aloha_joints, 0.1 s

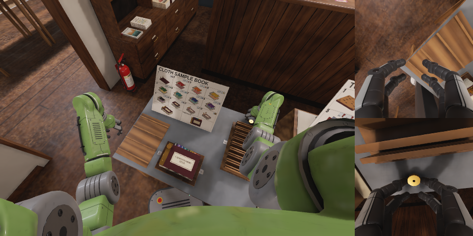R joints 44 28 7 47 156 86 61, 480 -574 818, 14 -11 -98, 64 77 0, 24, tips 18 -19 146, 18 20 146, -18 17 147, -18 -17 147. L joints 9 -19 65 59 132 132 -139, 473 261 948, 1 0 -100, 15 -99 0, 34, tips 18 25 147, 18 -25 147, -18 -25 147, -18 25 146. Torso joints 821. Base. Head -10 60. Camera 99 -13 1651, 49 -9 -87, -17 -98 0
[0.161, -0.336, 1.130, 1.037, 2.300, 2.297, -2.424, 0.27, 0.018, 0.025, 0.147, 0.018, -0.025, 0.147, -0.018, -0.025, 0.147, -0.018, 0.025, 0.146, 0.763, 0.488, 0.128, 0.824, 2.721, 1.500, 1.065, 0.19, 0.018, -0.019, 0.146, 0.018, 0.020, 0.146, -0.018, 0.017, 0.147, -0.018, -0.017, 0.147, 0.821, 0.000, 0.000, 0.000, -0.175, 1.046]

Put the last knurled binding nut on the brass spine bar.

[0.160, -0.335, 1.130, 1.036, 2.300, 2.297, -2.424, 0.27, 0.018, 0.025, 0.147, 0.018, -0.025, 0.147, -0.018, -0.025, 0.147, -0.018, 0.025, 0.147, 0.763, 0.493, 0.124, 0.819, 2.724, 1.493, 1.068, 0.18, 0.018, -0.020, 0.146, 0.018, 0.021, 0.146, -0.018, 0.012, 0.147, -0.018, -0.012, 0.147, 0.821, 0.000, 0.000, 0.000, -0.175, 1.046]
